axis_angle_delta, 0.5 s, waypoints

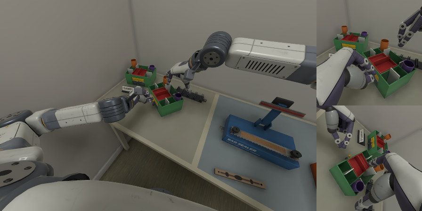R 542 27 205, 14 -7 -99, 45 89 0, 96, tips 15 -10 124, 23 100 126, 7 103 125, -10 40 66, -22 39 60. L 490 149 140, 42 -53 -74, -88 -45 -18, 0, tips 15 -41 124, 24 -50 125, 6 -50 125, -10 -41 60, -21 -41 55. Base. Head 14 49. Camera 125 18 536, 64 16 -75, 24 -97 0

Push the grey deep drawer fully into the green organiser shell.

right position: 0.0 -0.1 0.3; rotation: -0.33 -0.65 0.69 0.1; gripper: 9.5; thumb: 0.0 -0.3 -0.1; index: 0.0 0.6 -0.2; middle: 0.0 0.3 0.0; ring: 0.0 0.0 0.0; little: 0.0 0.0 0.0
left position: -0.1 -0.1 0.3; rotation: -0.18 0.08 -0.98 0.3; thumb: -0.1 0.7 0.1; index: 0.1 -0.8 0.2; middle: 0.1 -0.9 0.2; ring: 0.0 0.0 0.1; little: 0.0 0.1 0.1
base: 0.0 0.0 0.0
head: -0.1 0.0
